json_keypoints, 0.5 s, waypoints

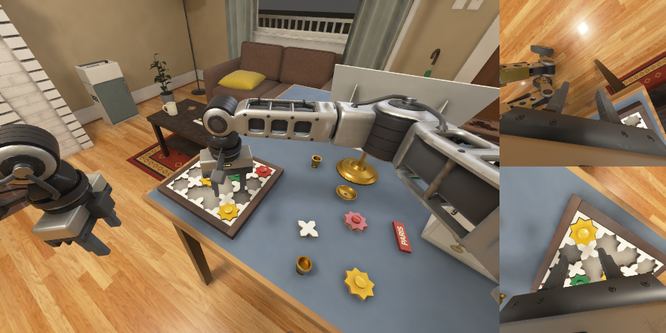R 450 -23 66, 1 0 -100, 1 100 0, 55. L 360 230 83, 0 0 -100, 100 -4 0, 50. Base. Camera 122 -15 442, 73 -13 -67, -18 -98 0
{"right": {"points": [449.6, -23.1, 186.3, 449.9, -60.5, 66.2, 450.8, 14.9, 66.4]}, "left": {"points": [359.6, 229.8, 202.8, 395.1, 228.2, 82.9, 324.9, 230.8, 82.6]}, "base": [0.0, 0.0, 0.000]}

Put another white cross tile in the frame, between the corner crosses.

{"right": {"points": [350.1, -182.9, 195.4, 343.0, -219.4, 75.3, 357.2, -145.3, 75.6]}, "left": {"points": [359.4, 229.2, 203.0, 395.0, 227.7, 83.1, 324.8, 230.3, 82.8]}}
